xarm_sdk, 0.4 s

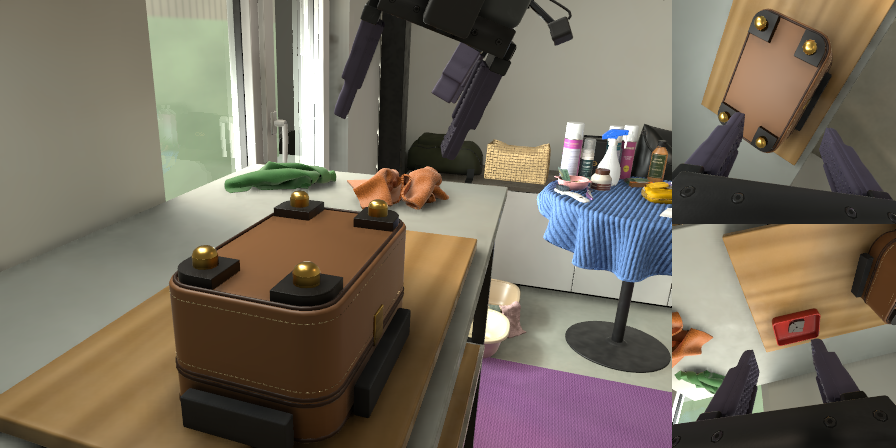R 363 -208 248, 47 6 -88, 9 99 11, 56. L 389 145 256, 36 -10 -93, -93 -14 -34, 80. Base. Camera 342 583 319, 21 -92 -33, -97 -22 0
right.set_servo_cartesian([363.1, -208.4, 247.8, 172.8, 27.2, 171.4])
right.set_gripper_position(509)
left.set_servo_cartesian([389.5, 144.6, 256.5, -159.6, -8.3, -84.6])
left.set_gripper_position(724)
base.move(0.0, 0.0, 0.0)

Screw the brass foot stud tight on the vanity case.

finish()
